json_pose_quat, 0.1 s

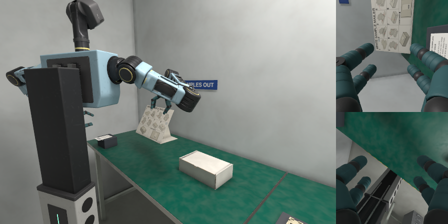R 401 -217 1157, -2 37 -93, 5 -93 -37, 70, tips 18 -43 131, 19 43 131, -19 43 131, -19 -43 131. L 381 325 1058, 76 -62 -20, -16 12 -98, 50, tips 19 33 131, 19 -33 131, -19 -33 131, -19 33 131. Base. Camera -570 -636 1337, 92 34 -19, 35 -94 -2
{"right": {"position": [0.401, -0.217, 1.157], "rotation": [0.191, -0.981, -0.024, 0.004], "gripper": 0.070, "thumb": [0.018, -0.043, 0.131], "index": [0.019, 0.043, 0.131], "middle": [-0.019, 0.043, 0.131], "ring": [-0.019, -0.043, 0.131]}, "left": {"position": [0.381, 0.325, 1.058], "rotation": [0.271, -0.334, 0.699, -0.572], "gripper": 0.050, "thumb": [0.019, 0.033, 0.131], "index": [0.019, -0.033, 0.131], "middle": [-0.019, -0.033, 0.131], "ring": [-0.019, 0.033, 0.131]}, "base": [0.000, 0.000, 0.000]}

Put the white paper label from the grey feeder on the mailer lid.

{"left": {"position": [0.370, 0.330, 0.984], "rotation": [0.274, -0.342, 0.700, -0.565], "gripper": 0.046, "thumb": [0.019, 0.031, 0.131], "index": [0.019, -0.031, 0.131], "middle": [-0.019, -0.030, 0.131], "ring": [-0.019, 0.031, 0.131]}}
